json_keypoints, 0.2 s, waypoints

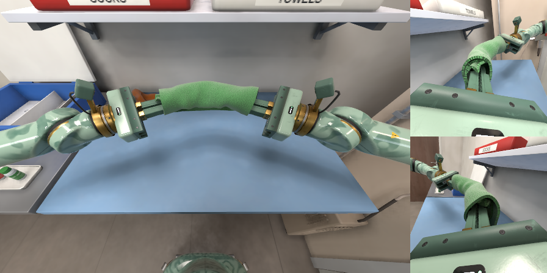R 485 -85 1023, 42 91 1, 83 -39 41, 3. L 483 86 1022, 43 -90 0, -82 -39 -42, 3. Base. Head 0 50. Camera 208 0 1226, 64 0 -77, 0 -100 0
{"right": {"points": [435.0, -194.1, 1021.9, 475.9, -80.8, 1018.1, 494.9, -89.7, 1027.5]}, "left": {"points": [432.2, 194.6, 1021.5, 473.8, 81.6, 1017.2, 492.9, 90.6, 1026.9]}, "base": [0.0, 0.0, 0.000], "head": [-0.001, 0.873]}

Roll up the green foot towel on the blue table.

{"right": {"points": [440.4, -196.5, 1017.3, 477.7, -82.1, 1013.3, 493.1, -88.5, 1024.4]}, "left": {"points": [439.7, 197.0, 1017.0, 477.7, 82.9, 1012.5, 493.0, 89.3, 1023.6]}, "base": [-0.3, 0.3, 0.000], "head": [-0.001, 0.863]}
